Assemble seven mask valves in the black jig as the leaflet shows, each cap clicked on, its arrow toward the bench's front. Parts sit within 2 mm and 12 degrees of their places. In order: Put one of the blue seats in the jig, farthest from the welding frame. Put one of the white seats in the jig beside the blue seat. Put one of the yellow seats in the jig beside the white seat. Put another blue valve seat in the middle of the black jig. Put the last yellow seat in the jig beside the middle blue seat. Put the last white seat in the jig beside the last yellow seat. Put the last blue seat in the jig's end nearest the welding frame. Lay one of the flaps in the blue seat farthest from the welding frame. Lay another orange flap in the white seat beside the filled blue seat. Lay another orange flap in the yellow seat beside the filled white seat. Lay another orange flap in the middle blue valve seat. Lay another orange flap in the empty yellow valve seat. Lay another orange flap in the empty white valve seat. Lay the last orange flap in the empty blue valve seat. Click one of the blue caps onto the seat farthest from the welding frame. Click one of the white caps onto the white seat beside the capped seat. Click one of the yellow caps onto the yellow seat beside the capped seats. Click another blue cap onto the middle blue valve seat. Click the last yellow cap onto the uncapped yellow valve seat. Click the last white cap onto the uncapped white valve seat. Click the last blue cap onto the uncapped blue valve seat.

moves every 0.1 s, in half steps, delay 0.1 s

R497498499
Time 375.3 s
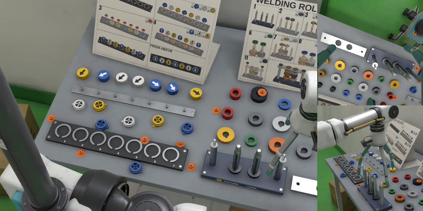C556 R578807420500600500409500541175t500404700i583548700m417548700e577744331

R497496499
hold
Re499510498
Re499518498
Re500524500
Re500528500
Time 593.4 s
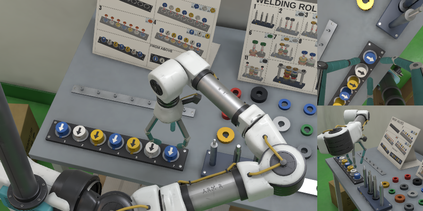C556 R494833448500600500478500402055t500466700i529517700m471517700e556764386

done
